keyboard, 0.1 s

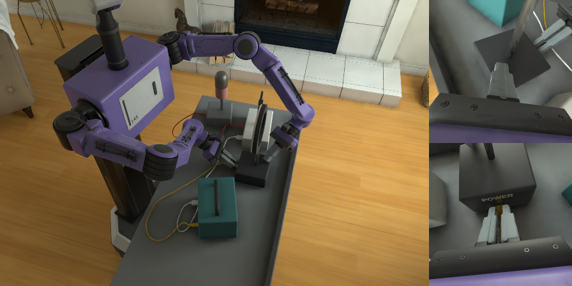R 40 1101 855, 71 67 -22, -29 0 -96, 10. L 180 1062 843, -63 60 -49, -61 1 79, 0. Base. Camera 1140, -2 75 66, 100 2 0

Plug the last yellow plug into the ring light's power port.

R> d3 s1 x10
